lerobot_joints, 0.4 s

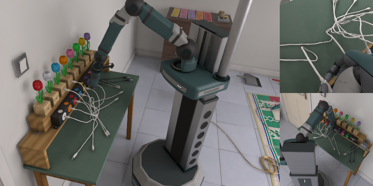R joints 39 50 105 6 -100, 446 -364 158, -11 -68 -73, 54 57 -62, 1, tips 19 34 106, 19 55 109, 7 45 63. Torso joints 730. Base. Camera 877 855 1040, -44 -68 -59, -86 50 7
{"j1.pos": 39.4, "j2.pos": 50.3, "j3.pos": 105.3, "j4.pos": 6.2, "j5.pos": -100.1, "grip.pos": 1, "thumb_x.pos": 18.6, "thumb_y.pos": 33.9, "thumb_z.pos": 106.5, "index_x.pos": 18.8, "index_y.pos": 54.9, "index_z.pos": 108.5, "middle_x.pos": 6.6, "middle_y.pos": 45.4, "middle_z.pos": 62.9, "t1.pos": 730.2, "forward.pos": 0.0, "left.pos": 0.0, "turn_left.pos": 0.0}

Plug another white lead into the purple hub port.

{"j1.pos": 39.5, "j2.pos": 51.9, "j3.pos": 98.5, "j4.pos": 18.3, "j5.pos": -100.1, "grip.pos": 0, "thumb_x.pos": 18.7, "thumb_y.pos": 36.1, "thumb_z.pos": 104.4, "index_x.pos": 19.8, "index_y.pos": 49.6, "index_z.pos": 105.5, "middle_x.pos": 6.6, "middle_y.pos": 45.4, "middle_z.pos": 62.8, "t1.pos": 730.2, "forward.pos": 0.0, "left.pos": 0.0, "turn_left.pos": 0.0}
